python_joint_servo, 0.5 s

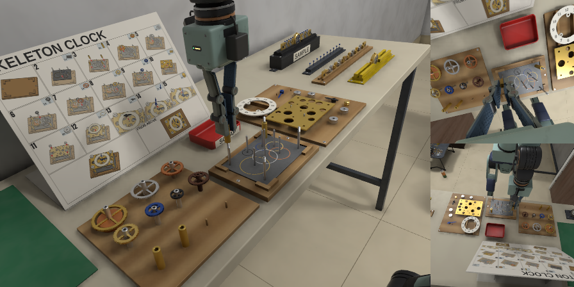R joints -8 27 0 110 0 44 8, 486 60 106, 0 0 -100, -1 -100 0, 10. Torso joints 343. Base. Camera 130 451 396, 60 -60 -53, -75 -65 -11
arm.servo_j([-0.132, 0.468, -0.001, 1.912, -0.001, 0.760, 0.140])
arm.gripper.move(0.010)
torso.move(0.343)
base.move(0.000, 0.000, 0.000)

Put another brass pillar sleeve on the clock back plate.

arm.servo_j([-0.116, 0.482, 0.007, 1.910, 0.014, 0.752, 0.121])
arm.gripper.move(0.008)
